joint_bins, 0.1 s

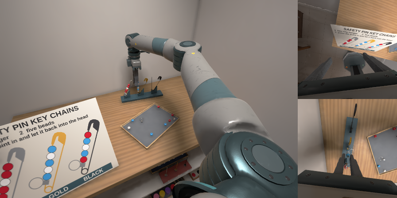R joints 97 52 -101 52 -83 88 -58, 701 -589 941, 0 0 -100, -85 52 0, 20. L joints 121 28 -91 104 -60 96 -103, 514 94 1172, 0 0 -100, 0 -100 0, 128. Torso joints 662. Base. Head -48 37. Camera 114 -66 1402, 54 -59 -60, -74 -67 0

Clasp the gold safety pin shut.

128 129 128 128 128 128 128 19 128 128 128 128 128 128 128 255 128 128 128 128 128 128
